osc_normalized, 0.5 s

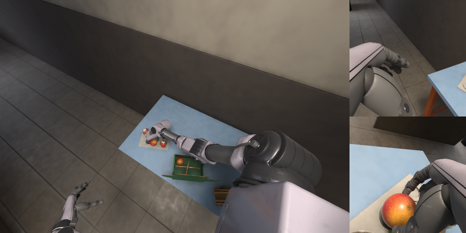R 518 -274 48, 0 0 -100, 76 65 0, 33, tips 15 13 124, 23 78 125, 5 43 71, -11 40 63, -27 37 57. L 523 129 298, -8 -58 -81, -99 12 1, 96, tips 15 12 123, 26 -105 124, 5 -106 125, -16 -106 122, -40 -102 103. Base. Head -60 58. Camera 195 -59 980, 27 -45 -85, -86 -51 0

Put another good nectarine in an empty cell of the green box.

[-0.134, 0.017, 0.325, 0.011, -0.047, 0.021, 0.66, 0.000, 0.007, 0.000, 0.000, -0.008, 0.000, 0.000, 0.001, -0.028, -0.001, 0.003, -0.028, -0.001, 0.003, -0.022, 0.000, 0.000, 0.000, 0.000, 0.000, 0.000, -1.00, 0.000, 0.000, 0.000, 0.000, 0.000, 0.000, 0.000, 0.000, 0.000, 0.000, 0.000, 0.000, 0.000, 0.000, 0.000, 0.000, 0.000, 0.000, 0.000, 0.000]
